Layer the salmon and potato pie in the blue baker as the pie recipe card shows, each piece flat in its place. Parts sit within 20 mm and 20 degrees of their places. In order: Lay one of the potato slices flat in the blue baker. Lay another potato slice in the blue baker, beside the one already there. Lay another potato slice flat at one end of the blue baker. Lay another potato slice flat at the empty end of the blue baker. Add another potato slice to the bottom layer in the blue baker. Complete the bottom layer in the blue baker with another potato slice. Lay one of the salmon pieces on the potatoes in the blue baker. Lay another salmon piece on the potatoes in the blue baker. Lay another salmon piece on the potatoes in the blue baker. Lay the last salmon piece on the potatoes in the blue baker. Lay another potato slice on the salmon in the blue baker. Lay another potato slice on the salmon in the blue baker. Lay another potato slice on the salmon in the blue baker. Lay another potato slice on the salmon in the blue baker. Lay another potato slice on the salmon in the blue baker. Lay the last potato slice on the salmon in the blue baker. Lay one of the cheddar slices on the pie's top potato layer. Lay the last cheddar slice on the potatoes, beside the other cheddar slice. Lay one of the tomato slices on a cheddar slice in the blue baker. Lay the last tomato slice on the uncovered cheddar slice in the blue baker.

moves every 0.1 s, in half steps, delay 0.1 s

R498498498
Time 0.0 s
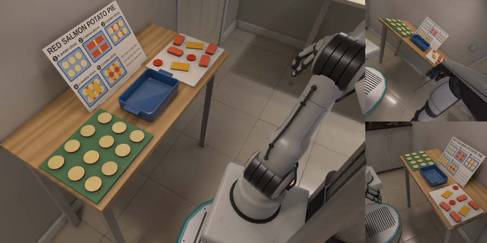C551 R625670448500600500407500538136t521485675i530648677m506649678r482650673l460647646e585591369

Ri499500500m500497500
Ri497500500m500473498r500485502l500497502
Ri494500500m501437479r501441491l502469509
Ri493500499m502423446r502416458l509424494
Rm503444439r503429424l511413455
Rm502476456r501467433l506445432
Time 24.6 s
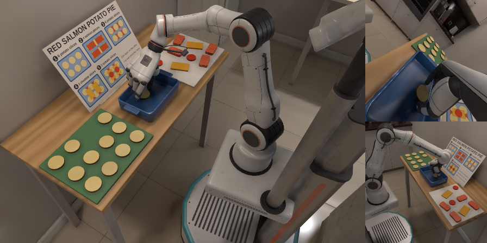C551 R459714465482598509453500412039t521525677i521608678m509562605r486557594l469557583e548608424

Rl501499501
Rl500499501
hold
R502496500
R502478500
R500458496t500504500i500497500
R494436478500500498500t500509500i500491500
R484426455498500496500t500513500i500488500
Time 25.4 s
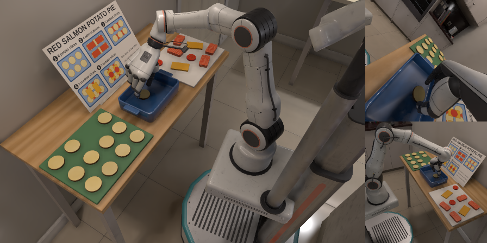C551 R459708465482598509453500412037t521526677i521607678m509562605r486557594l469556584e549607423

R473440424495500494500t500512500i500487500
R463464399495502492500t500502499i500497499r500500499l501500500
R460488385495502490500t500503499i500496499m500500497r500501496l501500497
R459500383493500493500t500502500i500498500m499500501r499500500l501500500
R459506383491500493500t500502500i500497500m499500500r499500500
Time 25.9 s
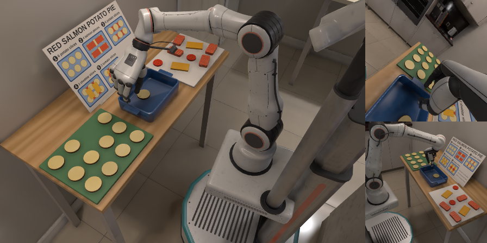C551 R451697441489599507452501412019t521538676i522594677m509562603r486557592l470556583e552605414

R457506381491500493500i500497500m500500498r500500498l500500499
R457508383493500495500t500501500i500499500m500500501r500500501l500500501
R460512385493502495500i500499500m500500501r500500501l500500501
R462520391491502495500t500503500i500498500m500500499r500500499l501500499
R467530403492502497500t500500501i499500500m500500501r500500501l501500501
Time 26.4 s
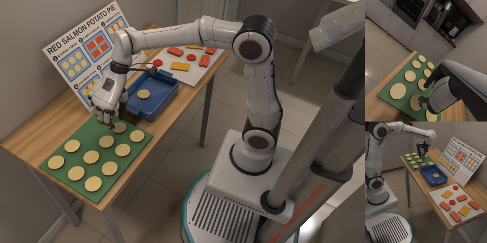C551 R440700409498600502451500413015t522540676i522592678m509561604r486557593l469555584e547605409

R480538438494500499500t500501500i500498500m500500501r501500500l501500500
R494538472t500499500i500501500m500500503r500500502l500500502
R499524494
hold
R502500502i499500500
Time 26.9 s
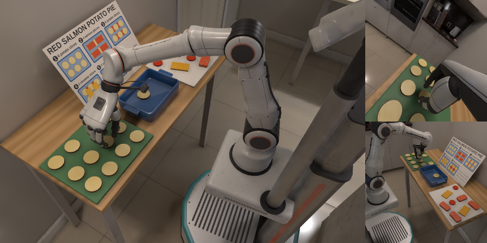C551 R436708397500600499451499413015t522540676i522592678m509561606r486557594l470555585e541607408

hold
hold
R502498500
R506506499
R514520497
R510526499500502500500
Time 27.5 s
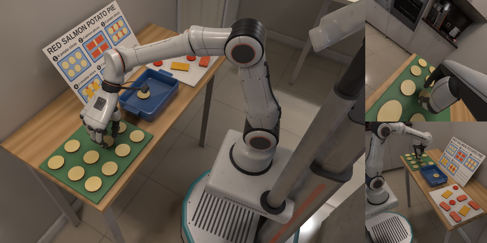C551 R436708397499600498451498413015t522540676i521593678m509561606r486557594l470555585e542607408

R493518509
R468508523
R441502537
R424502545
R416502550
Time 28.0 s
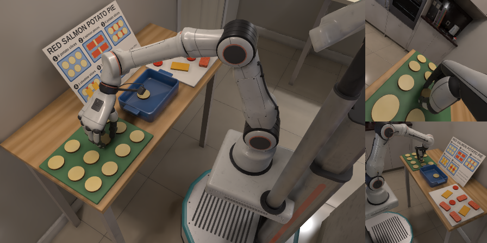C551 R430712401499600498450498413015t522540676i521593678m509561606r486557594l470555585e535610410

R416500550
R414500552
R426500547t500501501
R445500535t499501501
R468498519t499494501i500506500
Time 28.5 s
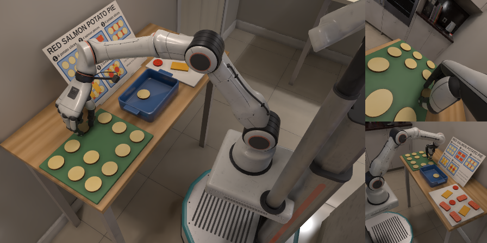C551 R407713414501600498451499413016t522540677i521593678m509561606r486557594l470555585e515624418

Rt499486500i500514500
Rt499480499i500516500
Rt500482499i500510500
R502498502
Rt501501500
